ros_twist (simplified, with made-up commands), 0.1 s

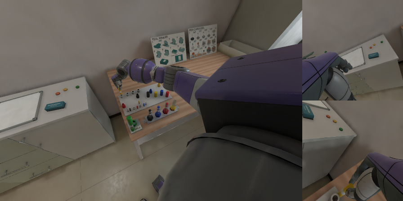R 647 -270 79, 0 0 -100, 99 10 0, 2, tips 15 34 124, 16 58 126, 6 44 71, -10 40 62. L 447 265 445, 0 0 -100, -100 0 0, 96, tips 15 12 123, 21 -106 124, 4 -106 125, -13 -107 122. Base. Head -45 50. Camera 103 -54 577, 45 -45 -77, -71 -71 0

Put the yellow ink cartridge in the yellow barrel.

right_twist: {linear: {x: -0.029, y: -0.015, z: 0.158}, angular: {x: 0.00, y: 0.00, z: -0.10}}
right_gripper: {position: 0.000}
right_thumb: {thumb_x: 0.000, thumb_y: 0.000, thumb_z: 0.000}
right_index: {index_x: 0.000, index_y: 0.000, index_z: 0.000}
right_middle: {middle_x: 0.000, middle_y: 0.001, middle_z: -0.016}
right_ring: {ring_x: 0.000, ring_y: 0.000, ring_z: 0.000}
left_twist: {linear: {x: 0.000, y: 0.000, z: 0.000}, angular: {x: 0.00, y: 0.00, z: 0.00}}
left_gripper: {position: 0.096}
left_thumb: {thumb_x: 0.000, thumb_y: 0.000, thumb_z: 0.000}
left_index: {index_x: 0.000, index_y: 0.000, index_z: 0.000}
left_middle: {middle_x: 0.000, middle_y: 0.000, middle_z: 0.000}
left_ring: {ring_x: 0.000, ring_y: 0.000, ring_z: 0.000}
cmd_vel: {linear: {x: 0.000, y: 0.000}, angular: {z: 0.00}}
head: {pan: 0.00, tilt: 0.00}
